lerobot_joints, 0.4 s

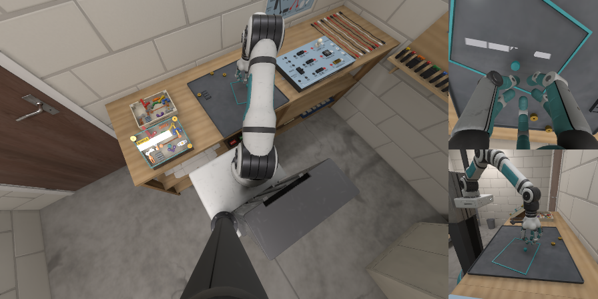R joints 33 55 72 0 52 -80, 611 -363 71, 0 0 -100, 69 72 0, 32, tips 0 -24 146, 23 -7 146, 14 19 147, -14 20 147, -23 -7 146. Torso joints 765. Base. Camera -9 153 825, 31 -18 -93, -51 -86 0
{"j1.pos": 33.4, "j2.pos": 55.4, "j3.pos": 72.1, "j4.pos": 0.2, "j5.pos": 52.4, "j6.pos": -79.5, "grip.pos": 20, "thumb_x.pos": 0.0, "thumb_y.pos": -23.5, "thumb_z.pos": 146.3, "index_x.pos": 22.6, "index_y.pos": -7.4, "index_z.pos": 146.0, "middle_x.pos": 14.1, "middle_y.pos": 19.0, "middle_z.pos": 146.6, "ring_x.pos": -14.1, "ring_y.pos": 19.6, "ring_z.pos": 146.6, "little_x.pos": -22.9, "little_y.pos": -7.2, "little_z.pos": 146.2, "t1.pos": 764.6, "forward.pos": 0.0, "left.pos": 0.0, "turn_left.pos": 0.0}

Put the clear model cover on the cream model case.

{"j1.pos": 33.3, "j2.pos": 55.4, "j3.pos": 72.2, "j4.pos": 0.1, "j5.pos": 52.4, "j6.pos": -79.4, "grip.pos": 20, "thumb_x.pos": 0.0, "thumb_y.pos": -23.7, "thumb_z.pos": 146.3, "index_x.pos": 22.9, "index_y.pos": -7.6, "index_z.pos": 146.2, "middle_x.pos": 14.4, "middle_y.pos": 19.4, "middle_z.pos": 146.4, "ring_x.pos": -14.6, "ring_y.pos": 19.3, "ring_z.pos": 146.2, "little_x.pos": -23.2, "little_y.pos": -7.4, "little_z.pos": 146.4, "t1.pos": 764.6, "forward.pos": 0.0, "left.pos": -15.6, "turn_left.pos": 0.0}
